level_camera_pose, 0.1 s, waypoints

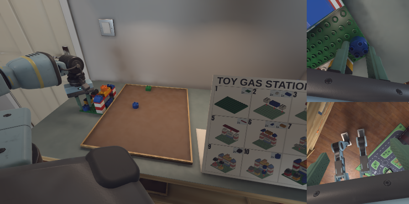R 249 245 -69, 0 100 0, 60 0 -80, 110. L -335 395 545, -1 100 -1, -83 -1 -55, 31. Base. Head 53 34. Camera 423, 0 57 82, 100 0 0
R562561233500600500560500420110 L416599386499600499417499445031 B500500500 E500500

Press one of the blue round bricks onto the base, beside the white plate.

L416599386499600499417499444043 B501500500
